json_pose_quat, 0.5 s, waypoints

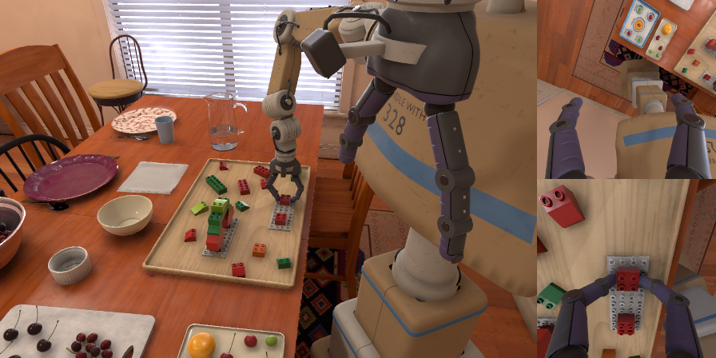R 122 -468 32, -1 -1 -100, -86 51 0, 28, tips 0 -21 145, 0 24 146. L 280 162 513, 0 0 -100, 0 -100 0, 126, tips 0 75 146, 0 -74 147. Base. Camera 468 371 695, -28 -79 -55, -94 34 -1
{"right": {"position": [0.122, -0.468, 0.032], "rotation": [0.006, 0.497, -0.868, 0.003], "gripper": 0.028, "thumb": [0.000, -0.021, 0.145], "index": [0.000, 0.024, 0.146]}, "left": {"position": [0.280, 0.162, 0.513], "rotation": [0.001, -1.000, 0.000, 0.001], "gripper": 0.126, "thumb": [0.000, 0.075, 0.146], "index": [0.000, -0.074, 0.147]}, "base": [0.000, 0.000, 0.000]}

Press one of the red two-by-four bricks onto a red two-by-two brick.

{"right": {"position": [0.121, -0.474, 0.058], "rotation": [0.006, 0.541, -0.841, 0.002], "gripper": 0.054, "thumb": [0.000, -0.035, 0.146], "index": [0.000, 0.035, 0.147]}}
